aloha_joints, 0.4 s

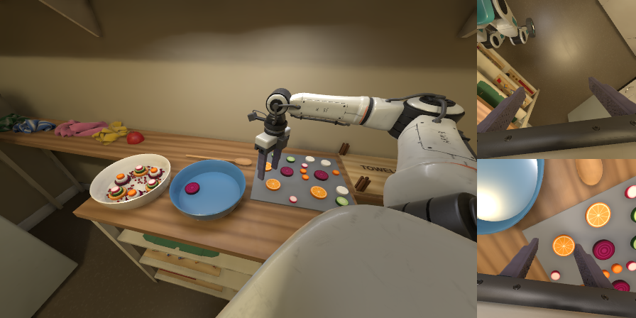R joints 120 84 -119 108 -87 89 22, 384 -446 941, 0 0 -100, 3 -100 0, 72. L joints 14 136 3 93 137 -103 4, 304 447 1235, 0 0 -100, 0 100 0, 128. Torso joints 363. Base. Head -43 38. Camera 133 -59 1345, 58 -54 -61, -68 -73 0
[0.242, 2.374, 0.049, 1.628, 2.394, -1.804, 0.078, 1.00, 2.086, 1.460, -2.085, 1.883, -1.520, 1.548, 0.383, 0.56, 0.363, 0.000, 0.000, 0.000, -0.752, 0.660]

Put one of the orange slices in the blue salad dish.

[0.243, 2.374, 0.050, 1.629, 2.394, -1.805, 0.079, 1.00, 2.093, 1.547, -2.066, 1.895, -1.554, 1.595, 0.320, 0.59, 0.363, 0.000, 0.000, 0.000, -0.750, 0.660]
